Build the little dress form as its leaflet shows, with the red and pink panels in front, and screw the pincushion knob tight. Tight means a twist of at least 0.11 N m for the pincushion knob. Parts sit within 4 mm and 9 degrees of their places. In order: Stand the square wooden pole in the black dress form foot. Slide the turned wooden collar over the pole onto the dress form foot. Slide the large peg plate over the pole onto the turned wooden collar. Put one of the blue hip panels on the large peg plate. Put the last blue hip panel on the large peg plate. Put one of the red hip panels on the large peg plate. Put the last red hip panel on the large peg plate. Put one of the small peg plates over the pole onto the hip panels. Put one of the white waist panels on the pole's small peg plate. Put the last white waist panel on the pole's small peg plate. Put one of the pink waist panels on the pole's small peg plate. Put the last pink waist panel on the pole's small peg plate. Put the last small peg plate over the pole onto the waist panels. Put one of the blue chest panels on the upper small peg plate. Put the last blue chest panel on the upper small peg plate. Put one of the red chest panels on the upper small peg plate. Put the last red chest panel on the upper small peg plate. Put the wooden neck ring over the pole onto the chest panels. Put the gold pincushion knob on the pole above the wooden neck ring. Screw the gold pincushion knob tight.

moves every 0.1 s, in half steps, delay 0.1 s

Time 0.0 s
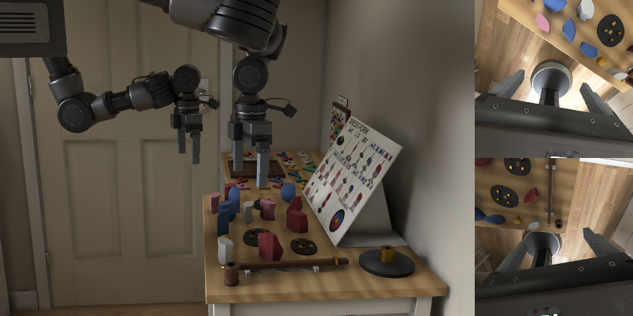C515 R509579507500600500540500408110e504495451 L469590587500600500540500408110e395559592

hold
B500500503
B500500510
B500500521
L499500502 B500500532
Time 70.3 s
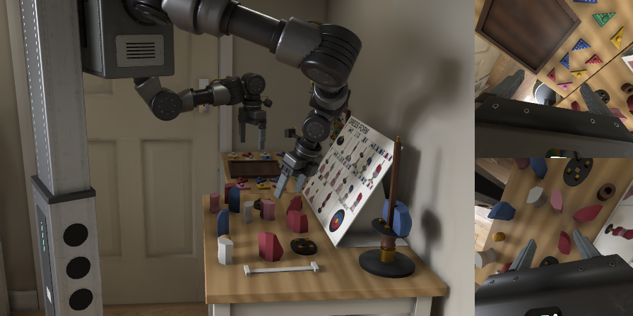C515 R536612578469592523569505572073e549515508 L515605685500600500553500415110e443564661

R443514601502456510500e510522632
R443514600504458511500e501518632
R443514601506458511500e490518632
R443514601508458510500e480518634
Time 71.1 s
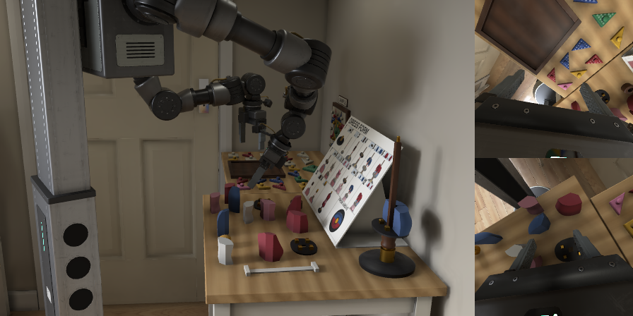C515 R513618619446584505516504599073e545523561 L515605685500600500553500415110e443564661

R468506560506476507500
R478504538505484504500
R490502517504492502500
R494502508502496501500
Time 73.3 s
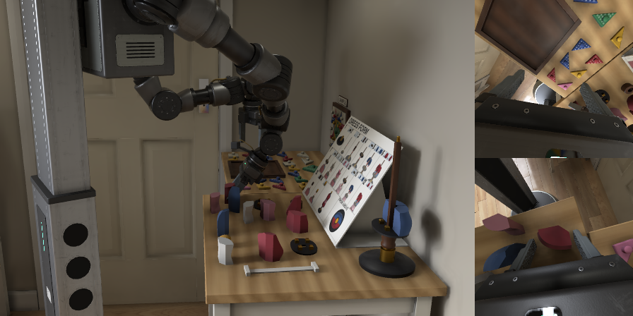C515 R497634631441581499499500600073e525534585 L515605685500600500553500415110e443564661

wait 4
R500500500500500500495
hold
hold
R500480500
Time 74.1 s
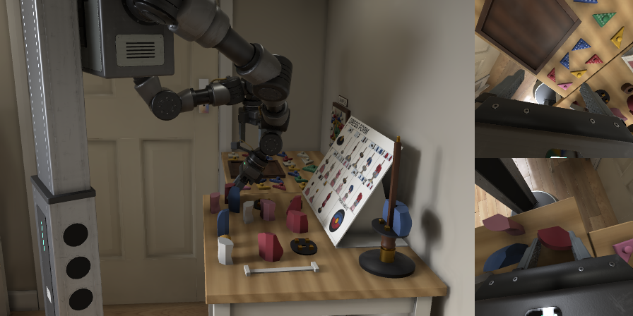C515 R497634630441581499499500600054e525534585 L515605685500600500553500415110e443564661

R501456498
R503420497
R505396494
R509382491500502500500
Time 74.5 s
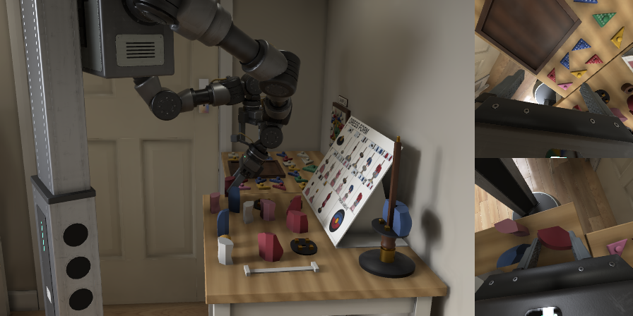C515 R497625630442581499499500600054e532530581 L515605685500600500553500415110e443564661

R511382485496508498500e558434454
R528394469488524492500e559438439
R545416450479544484500
R562450432471562476500
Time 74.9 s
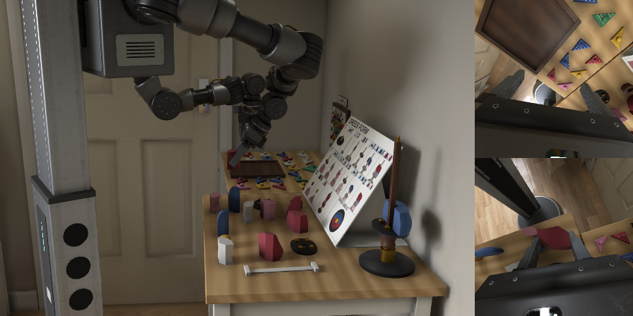C515 R500602627444583501507503600054e544517571 L515605685500600500553500415110e443564661

R573478423469574472500
R574498420467578472500
R572504419468580470500
R570504424472582470500e515484434
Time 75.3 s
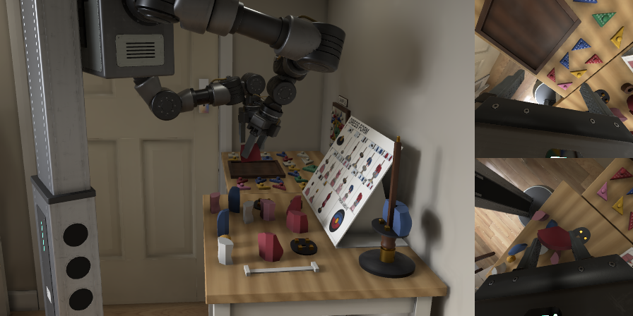C515 R514596612462592506554516583054e552513552 L515605685500600500553500415110e443564661

R568502428478584470500e516468441
R565502431485586471500e513466447
R563502434491586472500
R559500439498586471500
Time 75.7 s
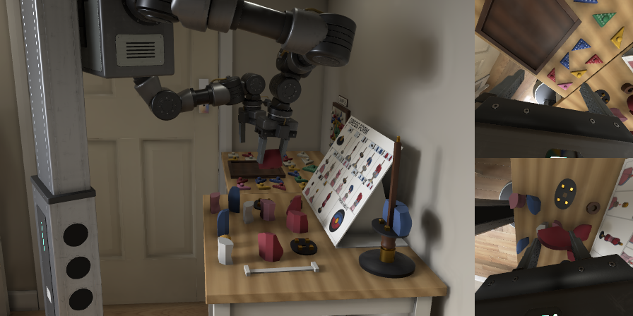C515 R527597597486599506593511535054e555508539 L515605685500600500553500415110e443564661

R558500441501586470500e504482458
R559498439504588471500e503476464
R558498441509588471500
R556498440517586473500
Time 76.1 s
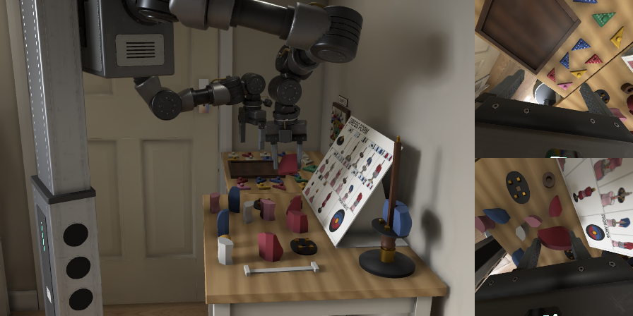C515 R540597585511599507596491475054e555505529 L515605685500600500553500415110e443564661

R557498438521584472500
R559498439529582471500
R555498442532578473500
R543496454528558478500e488504450
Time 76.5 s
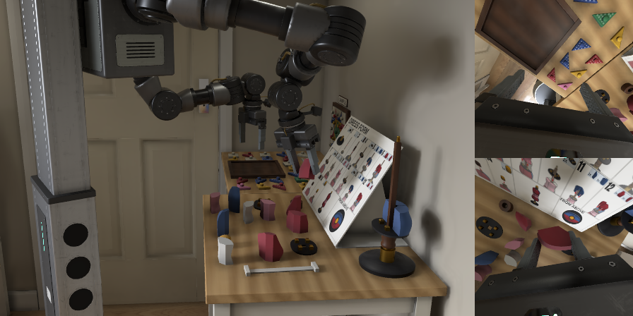C515 R551596572534594507563483424054e554506518 L515605685500600500553500415110e443564661

R531496466518538484500e491500467
R526498472512528488500e491506472
R525498474511528490500e486520467
R522500475513528491500e475542458
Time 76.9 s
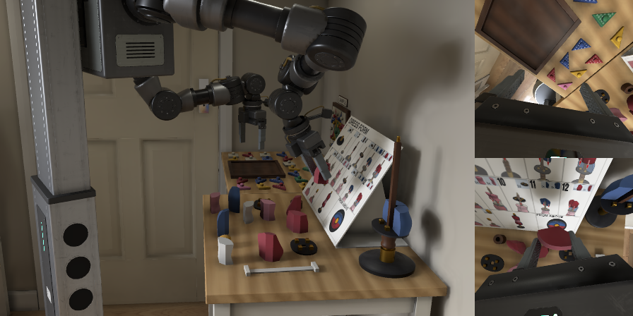C515 R559596564548587507533490406054e551507509 L515605685500600500553500415110e443564661

R530500463513528491500e462550434
R551500436514530489500e451524401
R571498412512528488500e449486385
R580498402508516493500
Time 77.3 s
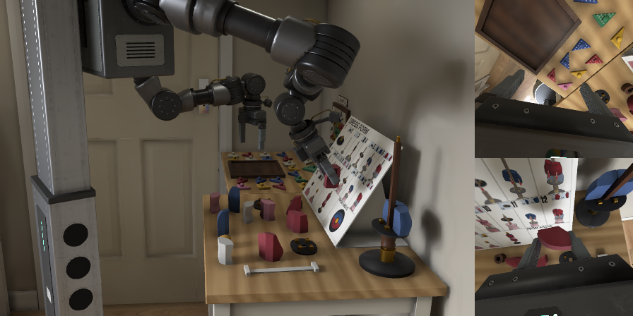C515 R566596556555583504512497401054e545514497 L515605685500600500553500415110e443564661

R578502406504506495500
R571510416
R557520434
R534528460
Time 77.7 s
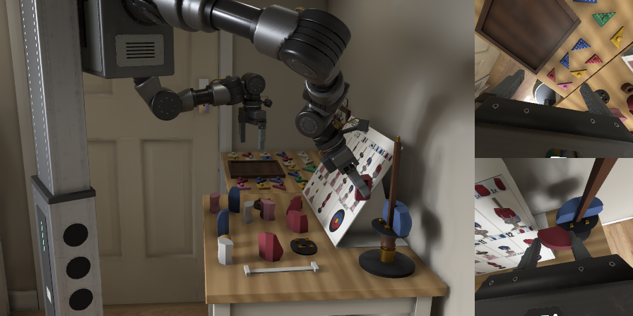C515 R581597537558581502504500400054e535508478 L515605685500600500553500415110e443564661

R517530482
R504522495
R502510501
R500504500
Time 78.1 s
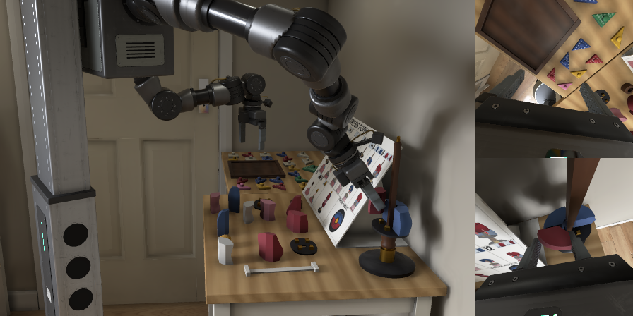C515 R586602532559581502504500400054e533508476 L515605685500600500553500415110e443564661

hold
hold
hold
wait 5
R509506495500498500500
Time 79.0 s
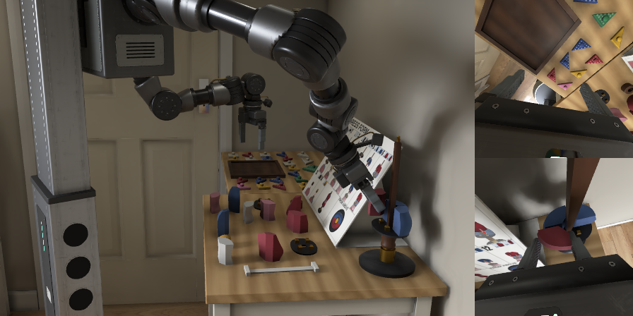C515 R586603531559581503504500400054e533509476 L515605685500600500553500415110e443564661

R516514490501496498500
R513516491501496498500
R504512495
R500508500
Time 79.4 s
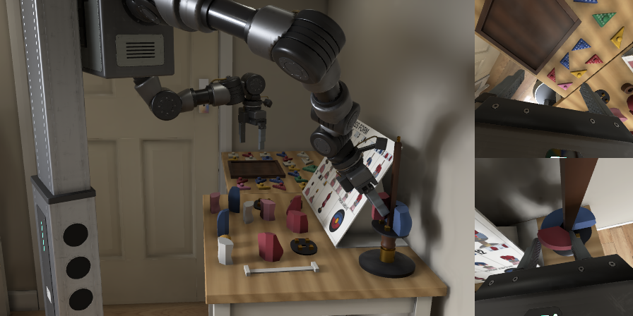C515 R588605530559581504506500400054e533509476 L515605685500600500553500415110e443564661

R499508502
R499510502
R500512500
R500512500
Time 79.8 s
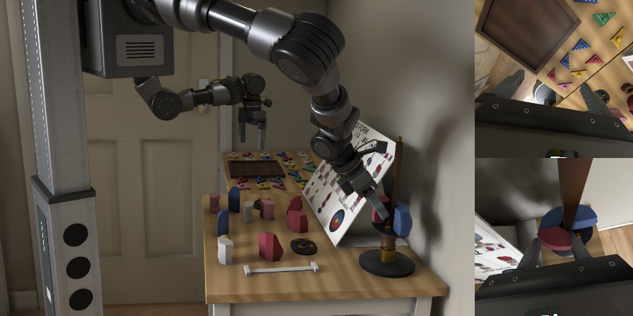C515 R588607530559580504507500400054e533510476 L515605685500600500553500415110e443564661

R500510500
hold
hold
hold
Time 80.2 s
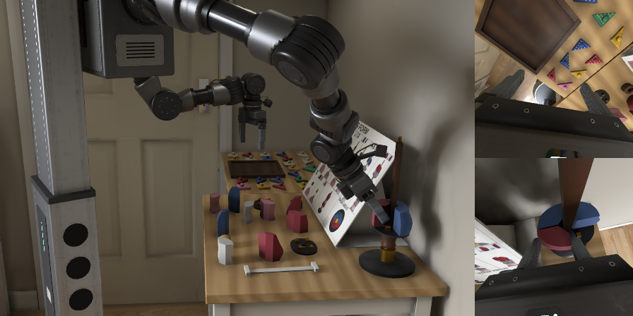C515 R588609530559580504507500400054e533512477 L515605685500600500553500415110e443564661

R500500500500500500514
R500500500500500500510
hold
hold
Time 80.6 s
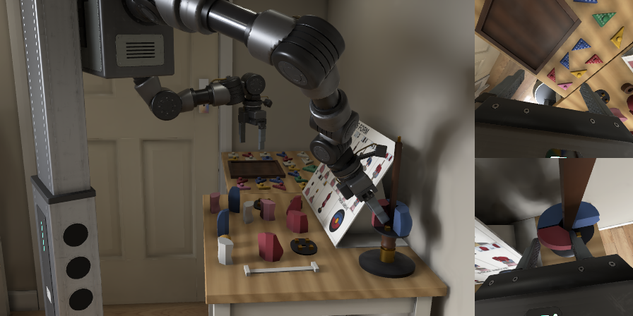C515 R588609530559580504507500400063e533512477 L515605685500600500553500415110e443564661

hold
hold
R489486499500500500511
R477468498
R457442498500498500500
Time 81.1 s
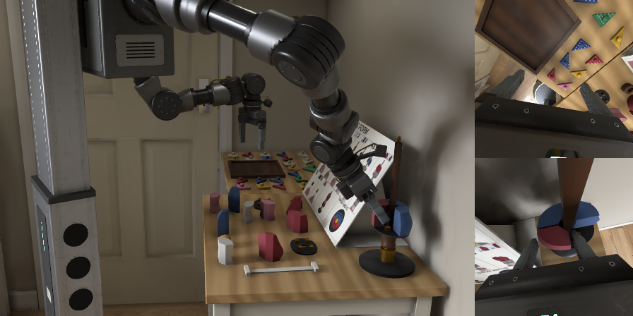C515 R587608530559581504507500400064e533511476 L515605685500600500553500415110e443564661

R445428499497492503500
R448450512481470507500e500466491
R462486526464444512500
R472512538453428516500
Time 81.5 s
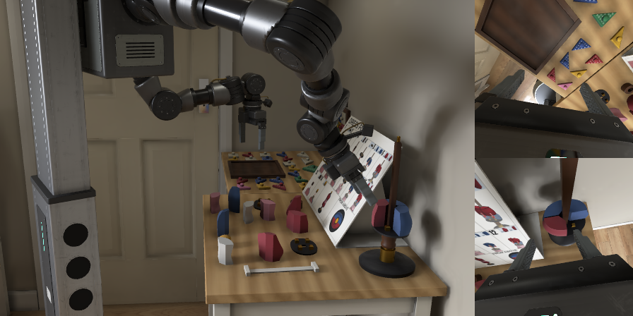C515 R578597530557582505515496401075e531504471 L515605685500600500553500415110e443564661

R476520538450424517500
R477520536451424515500
R475520535453424516500
R475518535455424517500
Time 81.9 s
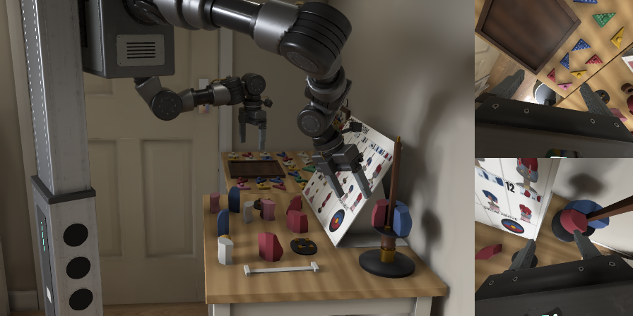C515 R573600538546589504563471428075e537506479 L516605685500600500553500415110e443564661

R477518536455424517500e541510574
R477520536459422518500
R477518536462420520500
R475518535468418523500
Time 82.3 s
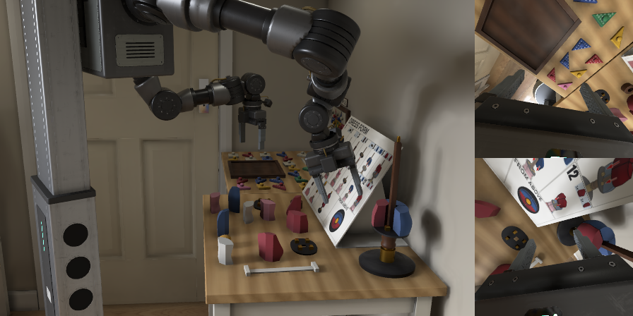C515 R568604545534594497592466482075e544508492 L515605685500600500553500415110e443564661

R475518535471418524500
R475518535473418525500
R475518535475416526500e521502565
R474518537475416526500
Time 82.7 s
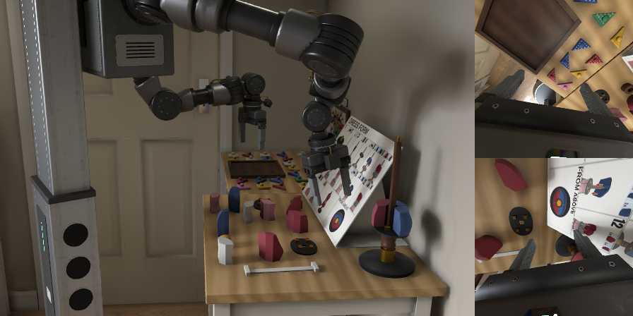C515 R563607552521597493589484542075e549510504 L515605685500600500553500415110e443564661

R477516536478416525500
R475516535481416527500
R475516535485416528500
R475516535489416530500
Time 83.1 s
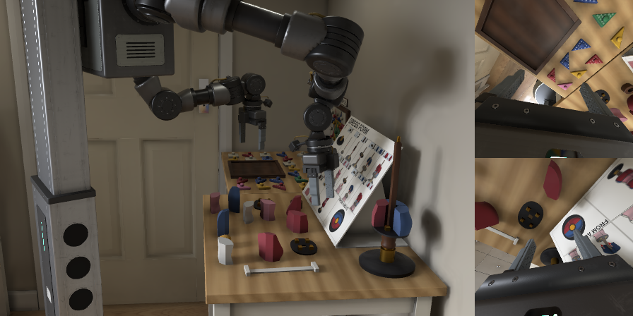C515 R558611559509599486551508586075e552511517 L515605685500600500553500415110e443564661

R475516535492416532500
R475516535498416534500e505502562
R474516537499416537500e503498565
R477514536499416537500
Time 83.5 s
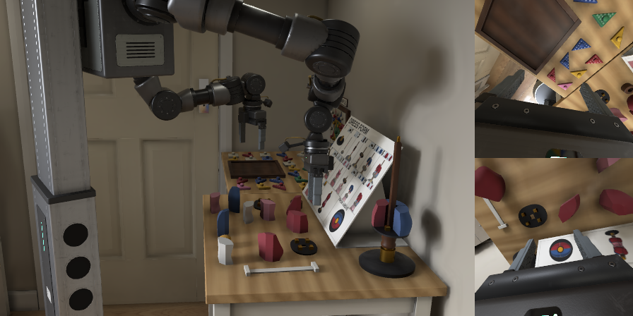C515 R553615566496598482491518598075e553512529 L515605685500600500553500415110e443564661

R477514536499418535500
R479514532500424533500
R479512526500434529500
R485508518501450522500
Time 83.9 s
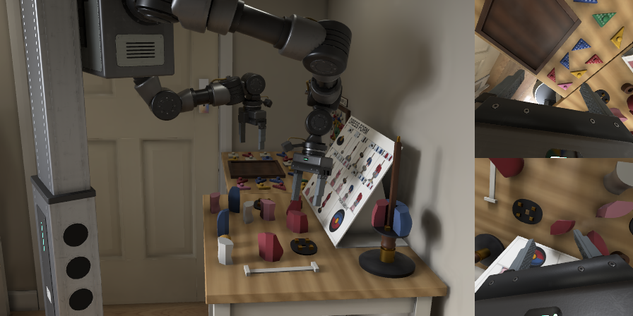C515 R549618573484596475437509577075e553513544 L515605685500600500553500415110e443564661

R492504512500468513500
R498502505499482506500
R498502505500490504500
hold
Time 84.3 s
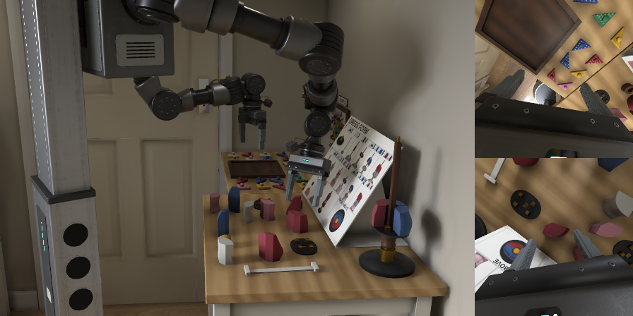C515 R547619576480594471418501557075e551514552 L515605685500600500553500415110e443564661

hold
hold
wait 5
R493514490
R488530483
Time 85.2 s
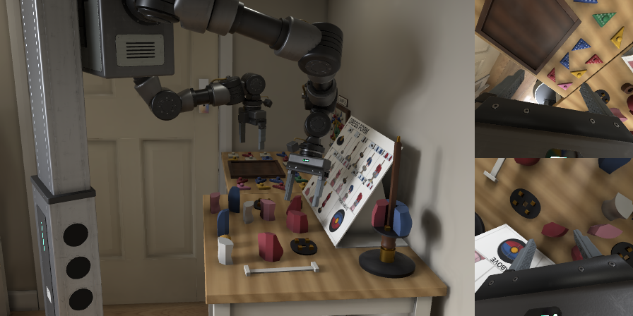C515 R547619576480593470417500556075e551515552 L515605685500600500553500415110e443564661

R486536483
R491530487
R496516494
R498506499500498500500
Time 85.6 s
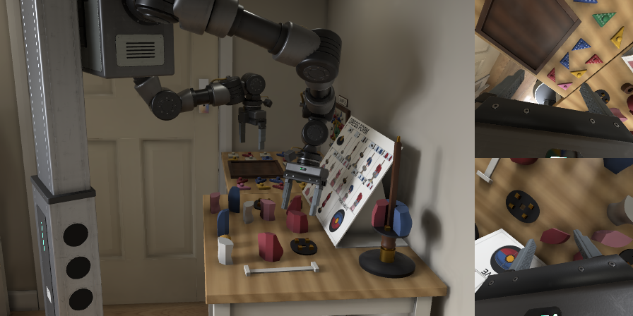C515 R545625574480593470417500556075e550518551 L515605685500600500553500415110e443564661

hold
hold
hold
R500500500500500500477
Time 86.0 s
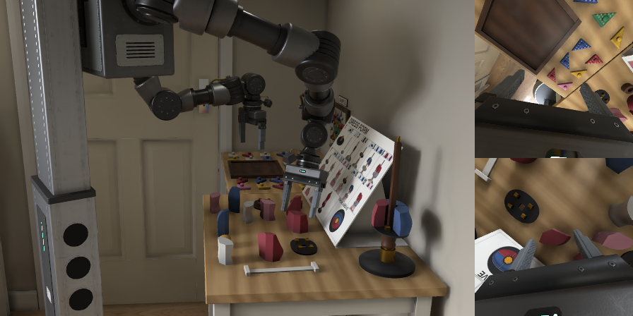C515 R544626573480593470417500555075e550519552 L515605685500600500553500415110e443564661

hold
hold
hold
hold
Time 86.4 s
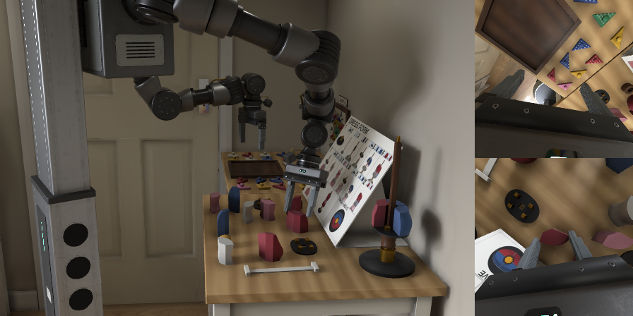C515 R544626573480593470417500555056e550519552 L515605685500600500553500415110e443564661

hold
R498502499500500500495
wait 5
R500484500
R502464496501506498500
R510448478501528489500
R515442457500554480500
